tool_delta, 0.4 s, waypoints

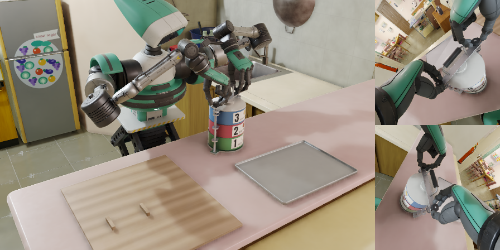R 94 494 1156, -1 100 1, 97 1 26, 18, tips 16 31 124, 24 64 126, 6 64 125, -11 43 56, -22 42 51. L 186 495 1289, 1 100 0, -61 0 79, 14, tips 19 -32 124, 24 -59 125, 6 -62 125, -10 -43 56, -22 -42 51. Base. Camera 701, 0 45 89, 100 1 0

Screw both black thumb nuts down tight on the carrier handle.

R500500500500500500485t501508498i499496499m500496499r500500500l500500500 L500500500500500506486t493471488i497513495m499515493r500500500l500500500 B500500500
